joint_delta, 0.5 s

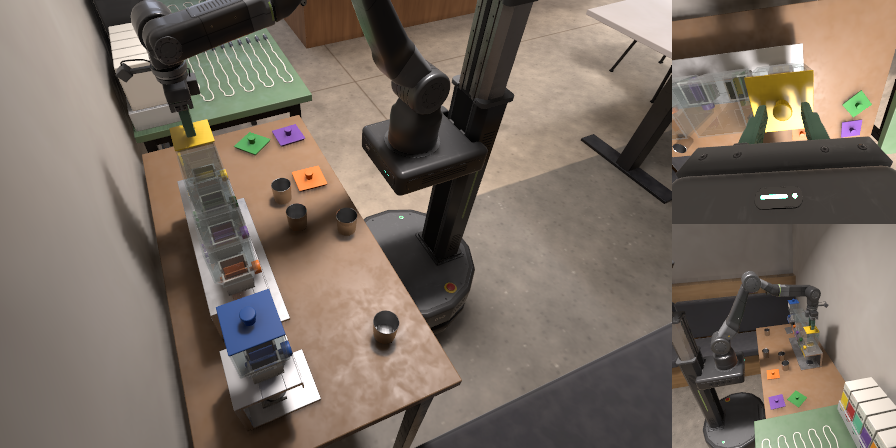R joints -5 41 56 -1 83 7, 662 -17 335, 0 -2 -100, -3 -100 2, 44. Torso joints 475. Base. Camera 652 853 912, -24 -61 -76, -92 39 -1

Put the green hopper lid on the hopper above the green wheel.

R541431580498487419508 B500500500
